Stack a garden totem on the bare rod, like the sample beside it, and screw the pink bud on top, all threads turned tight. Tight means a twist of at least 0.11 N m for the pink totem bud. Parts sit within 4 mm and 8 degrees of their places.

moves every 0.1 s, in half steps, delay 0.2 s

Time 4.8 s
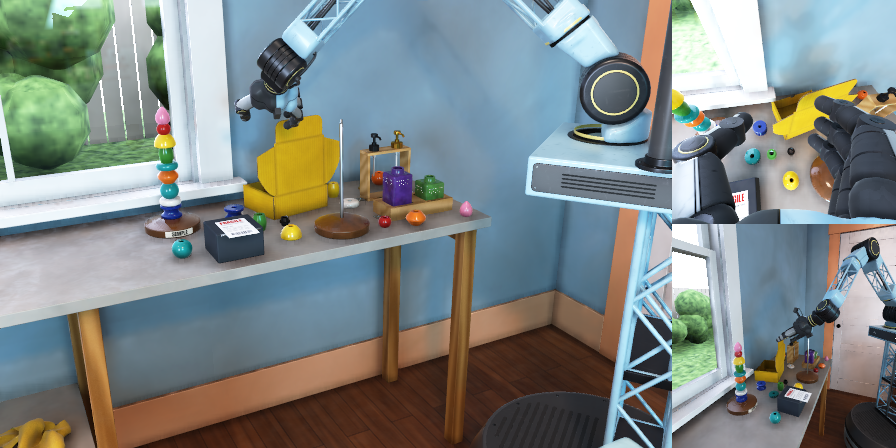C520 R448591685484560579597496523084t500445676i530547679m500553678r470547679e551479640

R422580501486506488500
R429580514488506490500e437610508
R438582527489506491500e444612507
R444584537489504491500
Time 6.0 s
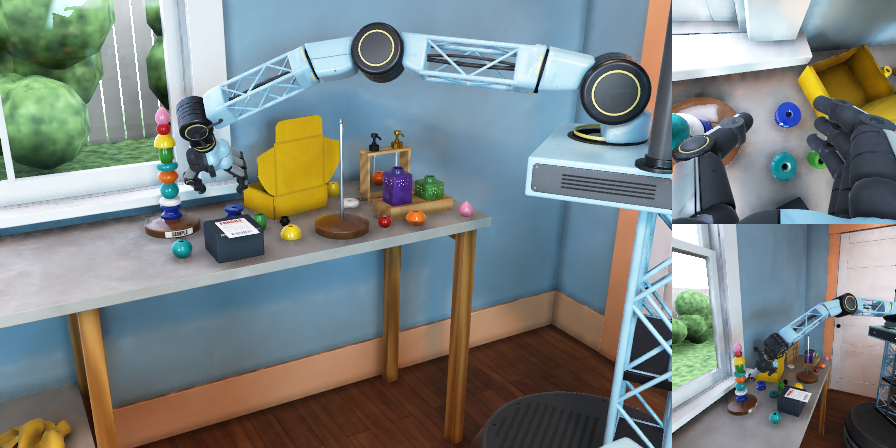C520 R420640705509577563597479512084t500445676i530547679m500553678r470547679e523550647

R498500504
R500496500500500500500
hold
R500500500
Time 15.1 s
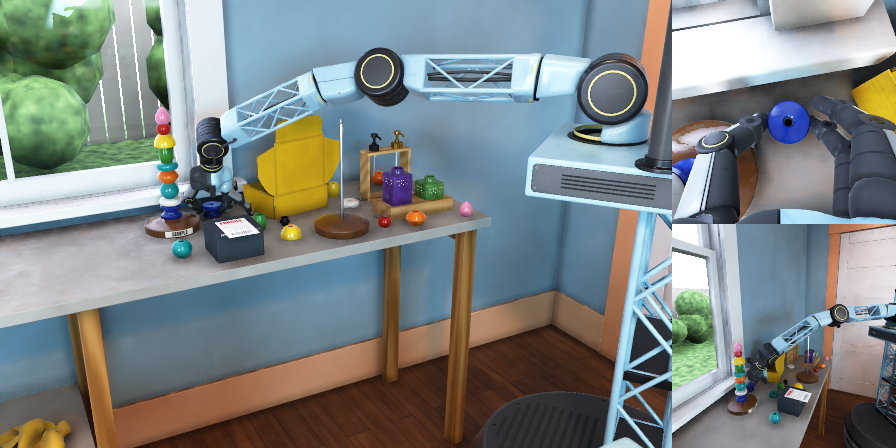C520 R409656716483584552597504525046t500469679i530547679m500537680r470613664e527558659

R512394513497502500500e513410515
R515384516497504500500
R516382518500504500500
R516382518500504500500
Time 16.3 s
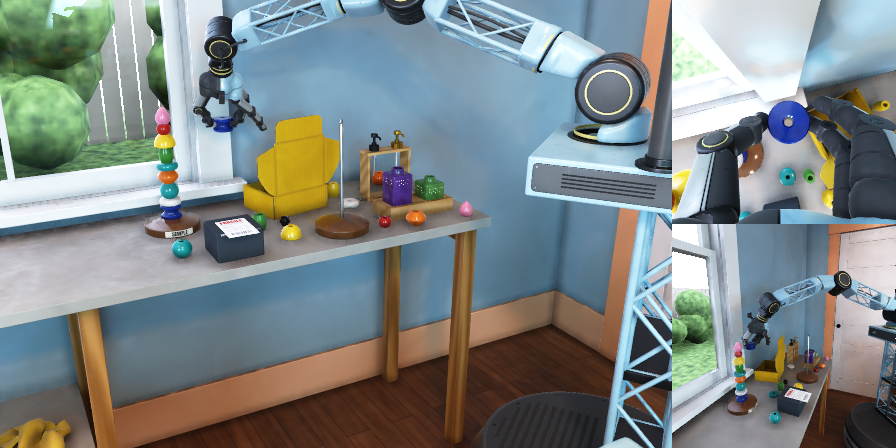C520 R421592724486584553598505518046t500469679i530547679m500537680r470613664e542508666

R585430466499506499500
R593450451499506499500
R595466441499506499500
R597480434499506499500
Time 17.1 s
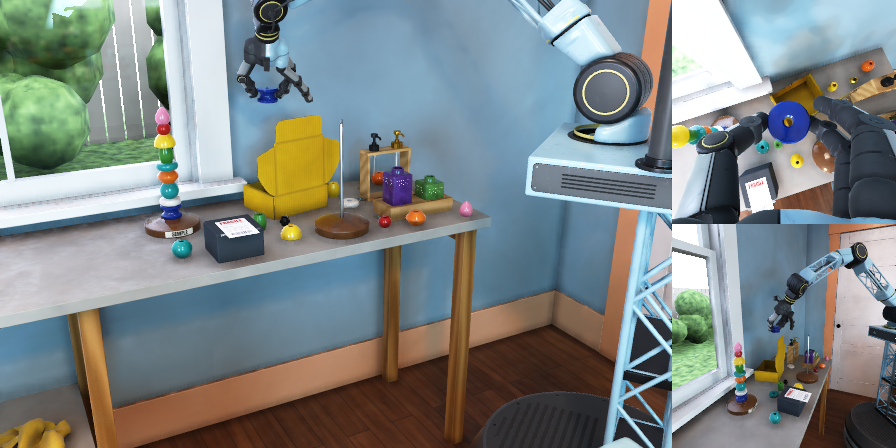C520 R457574705489583554599506511046t500469679i530547679m500537680r470613664e569468658

R594504425497506497500
R594508428499506499500
R593512427
R591514428499504499500
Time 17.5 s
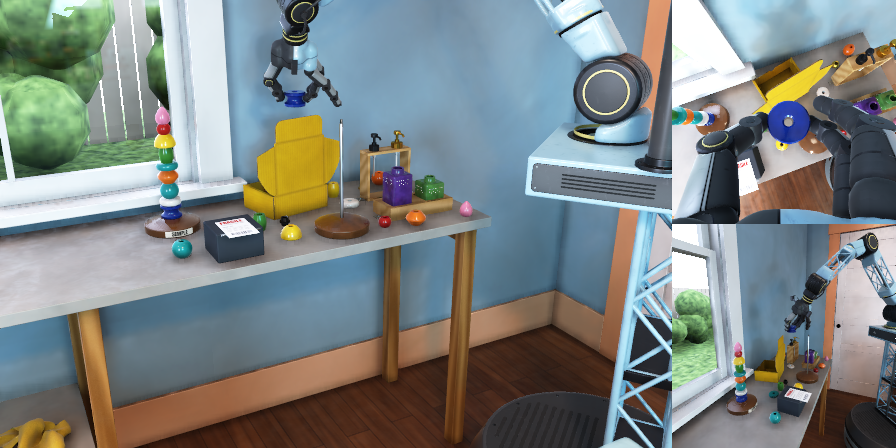C520 R476575690491583554600506507045t500469679i530547679m500537680r470613664e580456649

R587516435497504497500
R568516449
R547514463
R524508481499502499500
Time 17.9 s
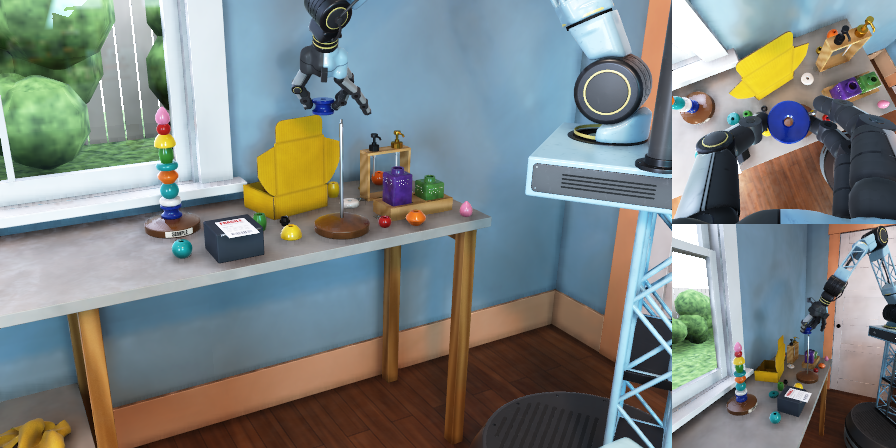C520 R493578678493584554600505505045t500469679i530547679m500537680r470613664e590449642

hold
R500500500
hold
hold
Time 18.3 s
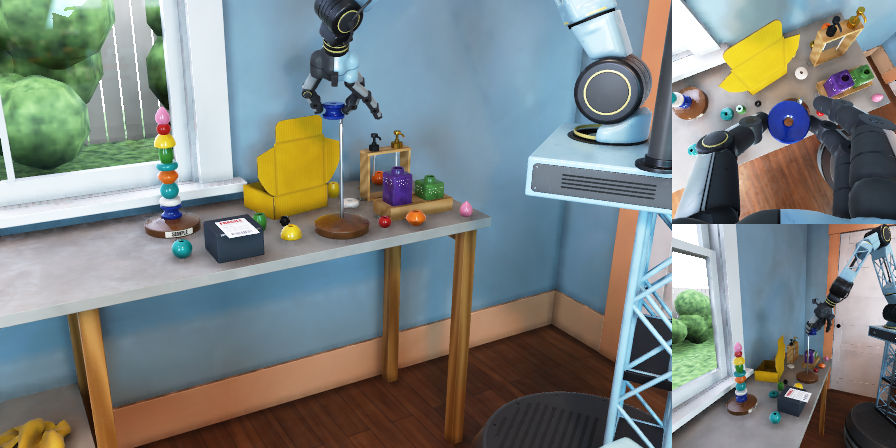C520 R496579675493584554600505504045t500469679i530547679m500537680r470613664e591448641

Rt500512496i500563489m500488497r500510494
Rt500517494i500570485m500480494r500503499
Rt500520493i500548488m500474492r500495504
Ri500507498r500491507
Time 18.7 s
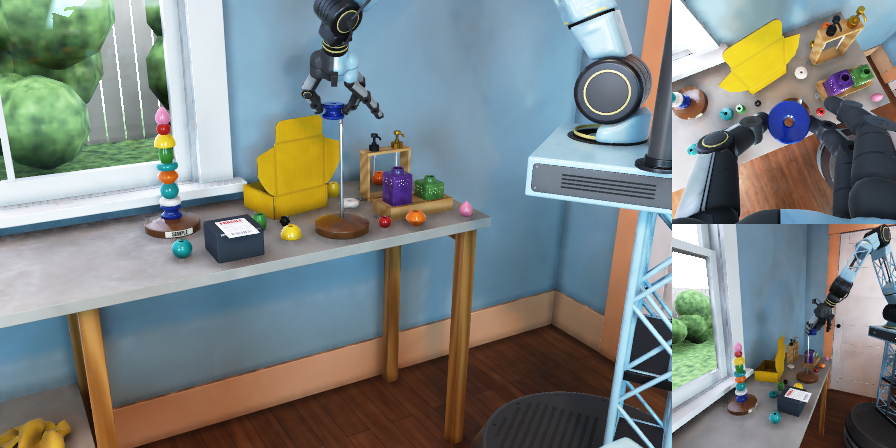C520 R496579675494584554600505504039t500473677i530606670m500535679r470619662e591448641

Rt500515495i500492505r500496503
Ri500492505r500499500
Ri500494503
Ri500495502r500501499
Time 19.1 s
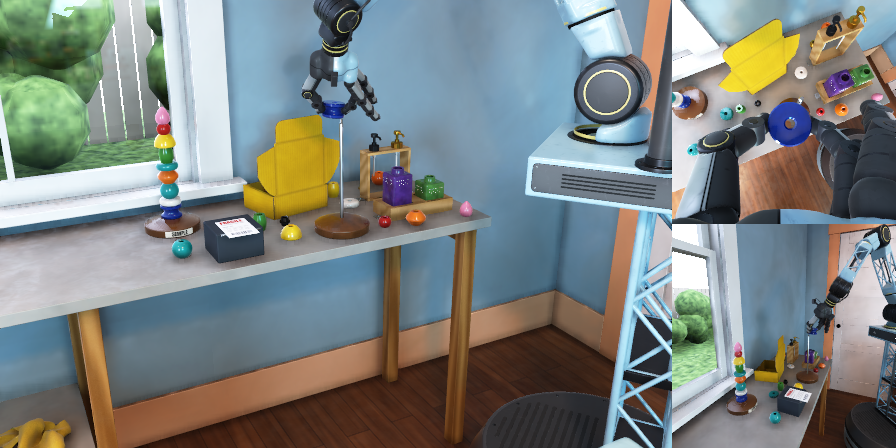C520 R496579675494584554600505504038t500474676i530603673m500535679r470608670e591448641

hold
Ri500496502r500504497
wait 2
R508500517500500494500t500513496i500498501m500478493
R515502538502500490500t500512496m500480494
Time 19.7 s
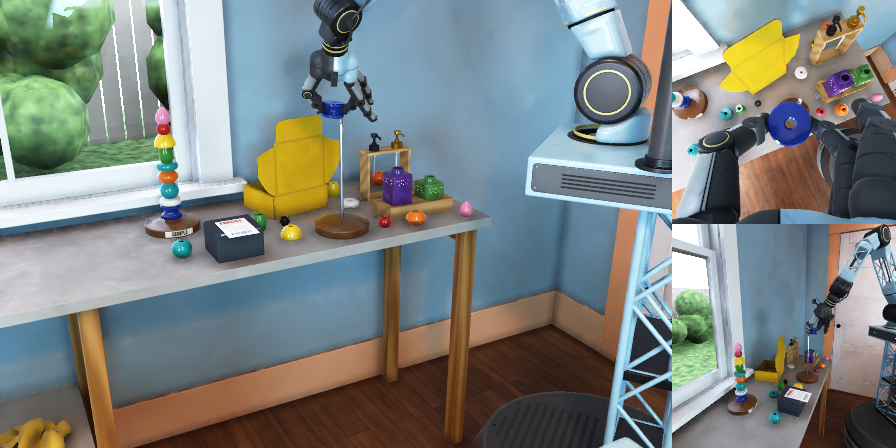C520 R496579675494584554600505504038t500474676i530596676m500535679r470602674e591448641

R521504556501500489500t500511497m500481495
R521506556501500489500m500481495
R518508540500500492500t500510497m500482495
R509514522500500494500
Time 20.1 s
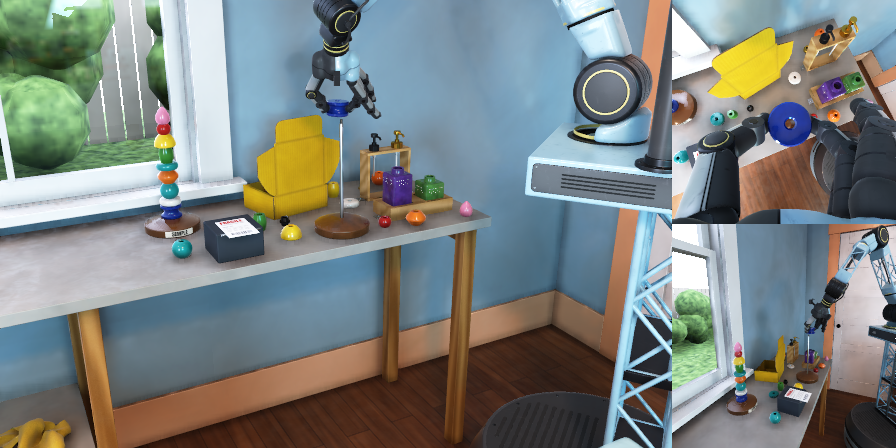C520 R500579684500584554600498504038t500474676i530595676m500536679r470602674e590449644

R504518507
R503522503501500499500m500483495
R500524500
R500528500t500509497
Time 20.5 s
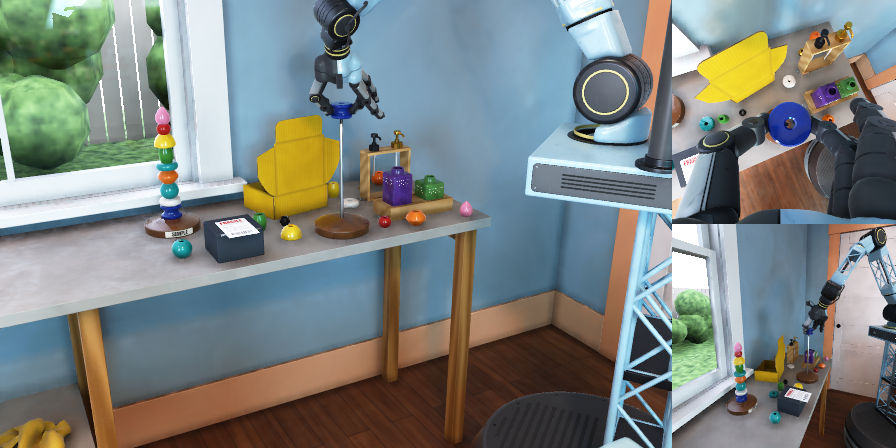C520 R501584687502584555600495504038t500474676i530595676m500536679r470602674e589451646

R500534500
R501542499m500483496
R500554497506500500500
R500568497513500502500
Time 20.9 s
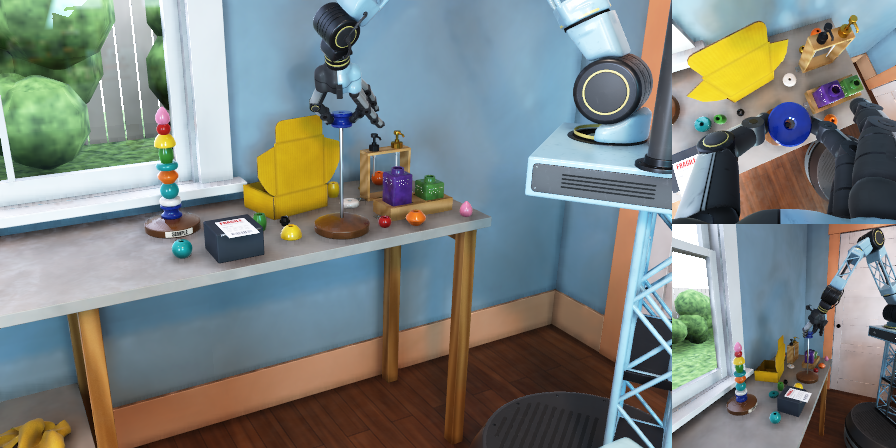C520 R501591687502584555600495504038t500474676i530595676m500536679r470602674e585453647

R500580497523498501500
R502588496528498501500
R502592496523498501500
R501592499514500501500
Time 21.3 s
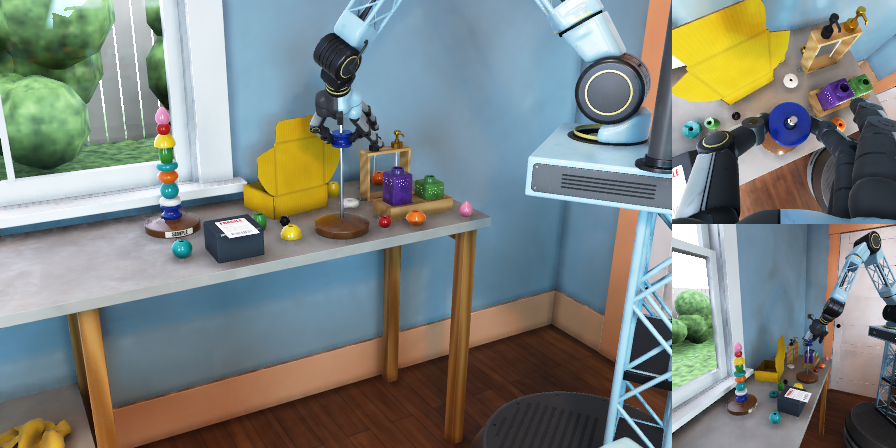C520 R501607687501574567600495504038t500474676i530595676m500536679r470602674e572461646

R501590499
R500590500
R500590500
R501590499
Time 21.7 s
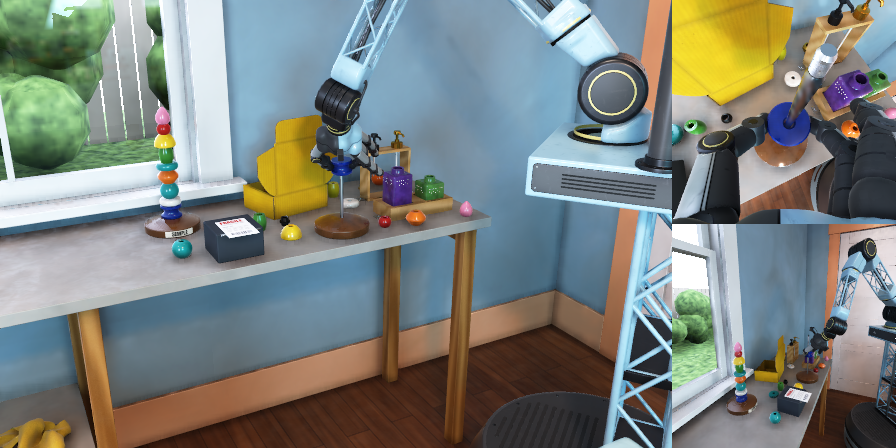C520 R501623687501572570600495504037t500474676i530595676m500535679r470602674e558473646

R501590499
R500586500
R500572500
R500554500
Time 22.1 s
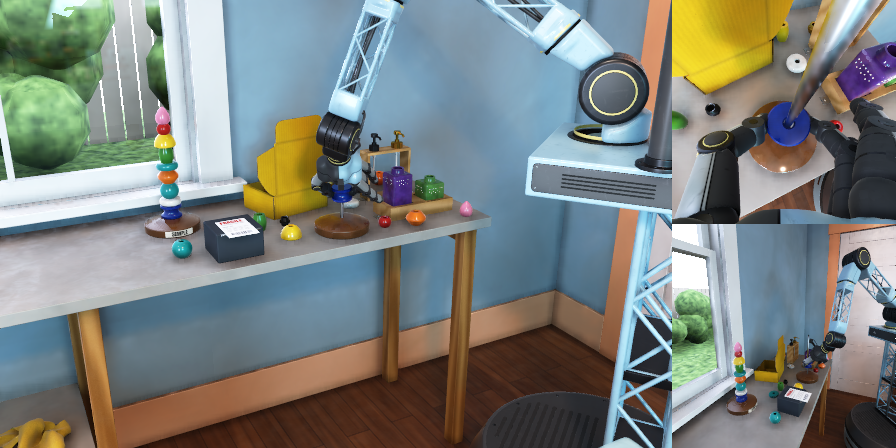C520 R501644687501572570600495504037t500474676i530595676m500534679r470602674e547486648

R500536500
R500524500
R501512499
hold
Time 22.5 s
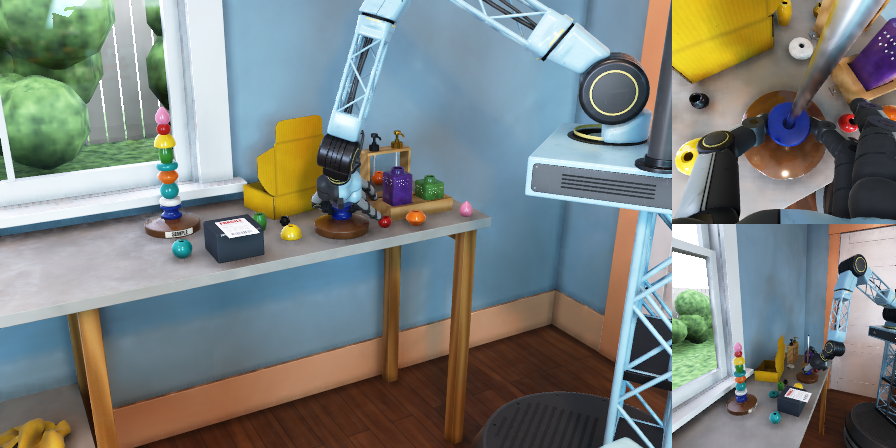C520 R501650687501572570600495504037t500475676i530595676m500535679r470602674e543493648

R501506499
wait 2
Rt500495500i500502499m500506501r500502499
Ri500494502
hold
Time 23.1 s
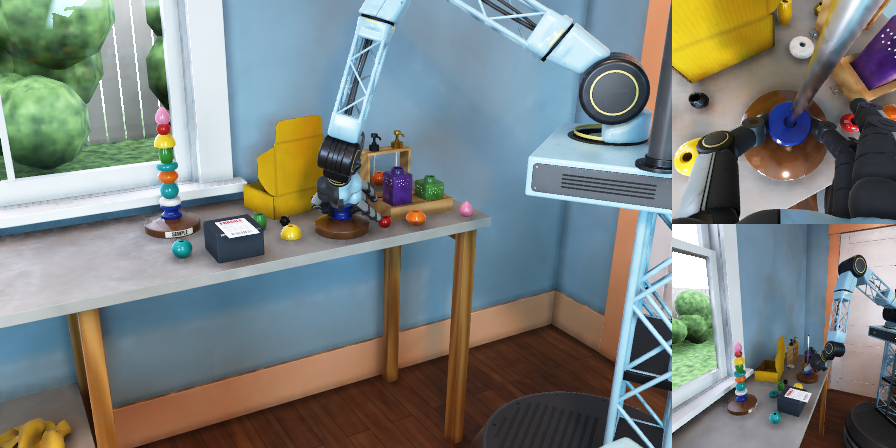C520 R501650687500572570600495504042t500472676i530595676m500537679r470602674e543493648

Rt500496499m500506500r500502499
Rt500496499i500494502m500506500r500502499
Rt500495500i500494502m500506501
Rt500494500i500494502m500506500r500502499
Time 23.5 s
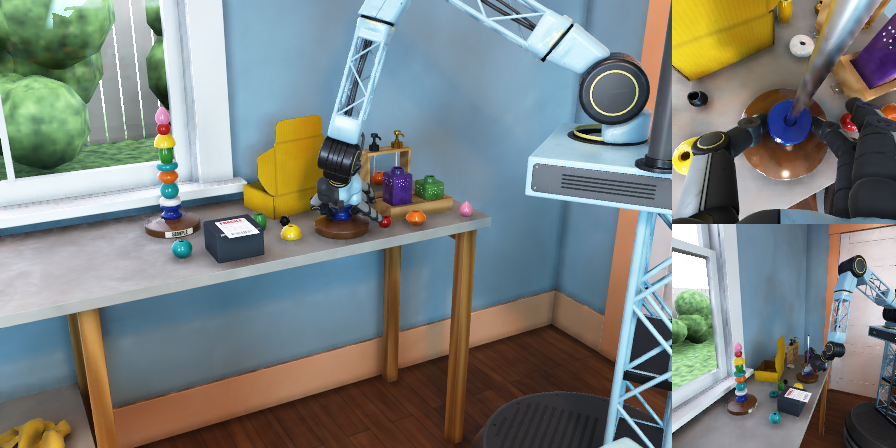C520 R501651687501572570600495504054t500468675i530587679m500544679r470604673e542494648

Rt500493501i500494502m500506500r500502499
Rt500493500i500494502m500506500r500502499
Rt500494500i500495502m500506500r500502499
Rt500496500i500496501m500506500r500502499
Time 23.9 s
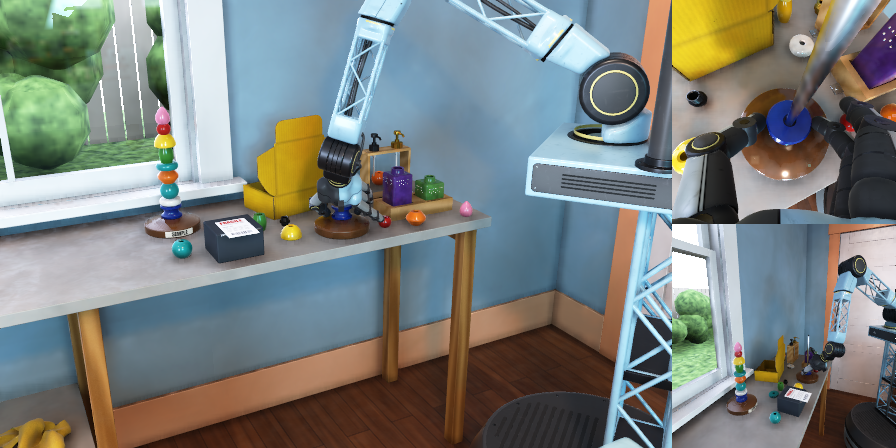C520 R501651687501572570600495504066t500461676i530581681m500551680r470606672e542494648

Rm500505500r500502499
Rm500505499r500502499
R503496489i500499500m500504499r500502499
R506490468i500499500m500504499r500502499
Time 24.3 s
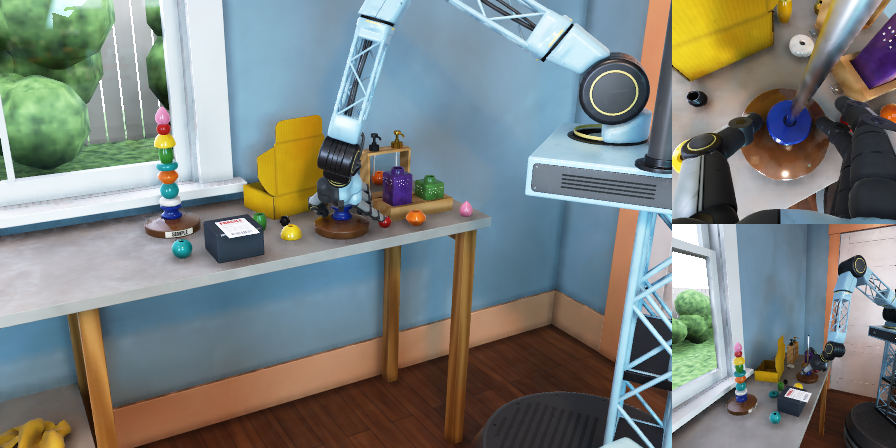C520 R501651687501572570600495504077t500458676i530577682m500558679r470608670e542494648

R517474450500498500500i500499500m500505499r500502499
R535458441499496499500i500499500m500505499r500502499
R559444452496494498500i500499500
R576434474494494500500i500499500r500502499
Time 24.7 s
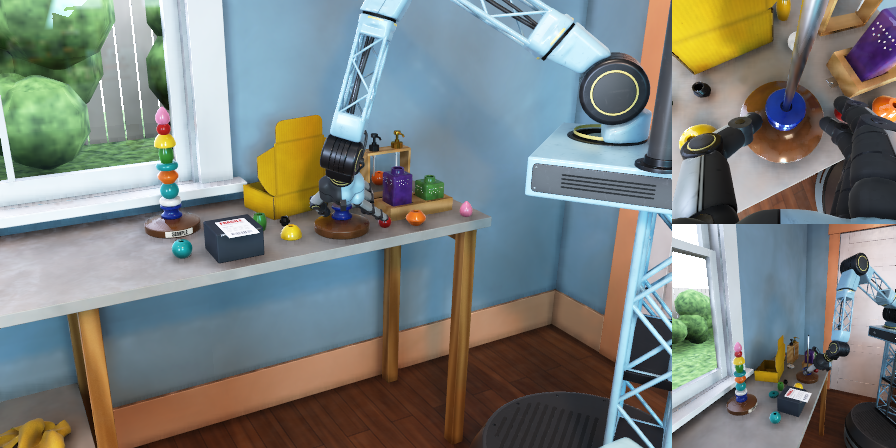C520 R505646678500572569600495506081t500458676i530575682m500562678r470610669e544488644

R585428504494492500500i500498500
R587428527493490498500
R580430546493488498500r500502499
R571434563492488500500i500498500r500502498
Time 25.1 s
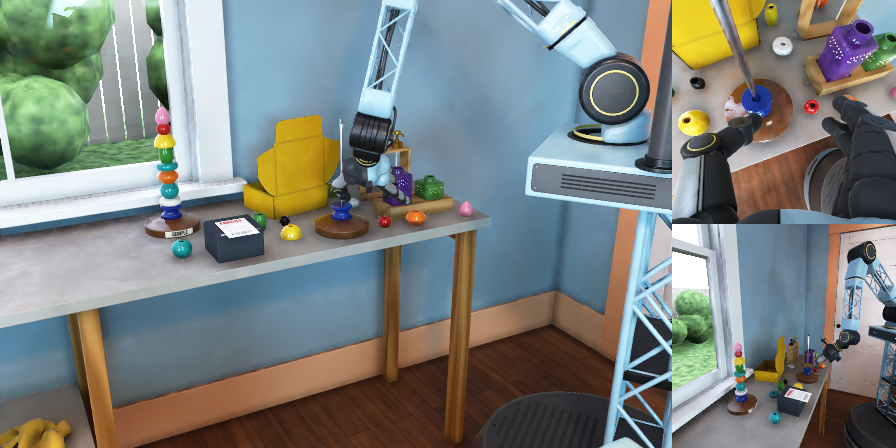C520 R522631678495575566599495513083t500458676i530573682m500564678r470611668e559471643

R556440579492488500500r500502499
R534446594490486498500
R505456601492486497500i500498500r500502499
R477468605492484500500r500502498
